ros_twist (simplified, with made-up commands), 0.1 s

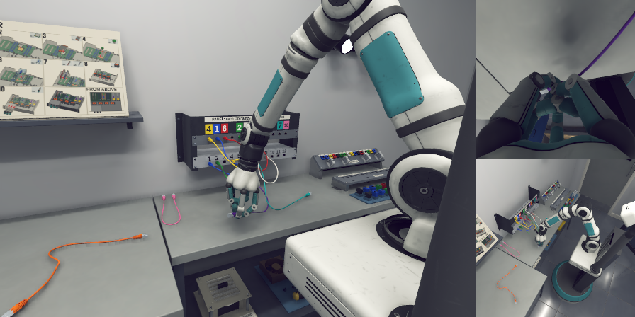R 510 151 925, 5 21 -98, -97 -23 -9, 9, tips 0 1 139, -14 4 115, 5 16 141, -7 18 142, 21 7 90. Base. Camera -144 447 1308, 87 -40 -27, -41 -91 2

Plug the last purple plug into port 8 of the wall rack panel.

twist: {linear: {x: -0.024, y: -0.024, z: 0.155}, angular: {x: -0.20, y: -0.18, z: 0.60}}
gripper: {position: 0.005}
thumb: {thumb_x: 0.000, thumb_y: 0.000, thumb_z: 0.000}
index: {index_x: 0.000, index_y: 0.000, index_z: 0.000}
middle: {middle_x: 0.000, middle_y: 0.000, middle_z: 0.000}
ring: {ring_x: 0.000, ring_y: 0.000, ring_z: 0.000}
little: {little_x: 0.000, little_y: 0.000, little_z: 0.000}
cmd_vel: {linear: {x: 0.000, y: 0.000}, angular: {z: 0.00}}
